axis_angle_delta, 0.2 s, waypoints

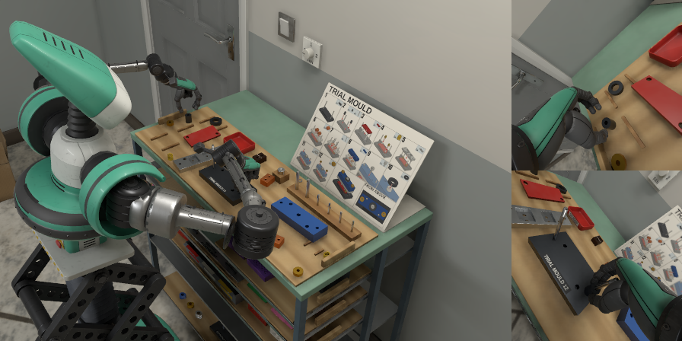R 465 -78 58, 1 0 -100, 91 42 1, 15, tips 14 32 124, 24 63 125, 6 61 125, -10 42 56, -22 42 51. L 574 397 68, 0 -1 -100, -100 9 0, 40, tips 15 -19 124, 24 -74 125, 6 -74 125, -10 -40 66, -22 -39 60. Base. Camera -306 -1141 1121, 49 63 -61, 79 -61 0

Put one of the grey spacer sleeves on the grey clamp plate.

right position: 0.0 0.0 -0.2; gripper: 0.0; thumb: 0.1 1.6 -0.6; index: -0.2 -1.0 -0.3; middle: 0.0 -0.7 -0.3; ring: 0.0 0.0 0.1; little: 0.1 -0.1 0.0
left position: 0.0 0.0 0.0; gripper: 4.0; thumb: 0.0 0.0 0.0; index: 0.0 0.0 0.0; middle: 0.0 0.0 0.0; ring: 0.0 0.0 -0.1; little: 0.0 0.0 0.0
base: 0.0 0.0 0.0
